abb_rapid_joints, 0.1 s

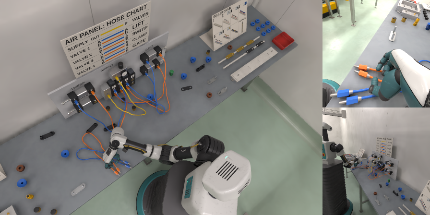R joints 22 0 81 43 -94 -37, 462 -86 888, -34 26 -91, 60 80 0, 8, tips 17 31 107, 18 64 108, 6 43 74, -10 40 66, -21 39 59. Torso joints 463. Base. Camera 276 141 2301, -1 -44 -90, -97 -22 11
MoveAbsJ [22.2,-0.1,81.3,43.2,-94.3,-37.3], vmax, fine, tool0;
g_MoveTo 8.1;
Set_thumb [17.5,30.5,106.7];
Set_index [17.8,63.8,107.7];
Set_middle [6.4,43.4,74.4];
Set_ring [-10.5,40.1,66.0];
Set_little [-21.2,39.2,59.4];
Set_torso [462.6];
Set_base [0.0,0.0,0.0];

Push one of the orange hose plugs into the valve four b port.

MoveAbsJ [20.1,-0.9,80.9,41.9,-92.1,-39.3], vmax, fine, tool0;
g_MoveTo 8.4;
Set_thumb [17.5,30.4,106.7];
Set_index [17.8,64.0,107.5];
Set_middle [5.5,43.5,74.1];
Set_ring [-10.6,40.1,66.1];
Set_little [-21.5,39.1,59.1];
Set_base [-0.1,-0.2,0.0];
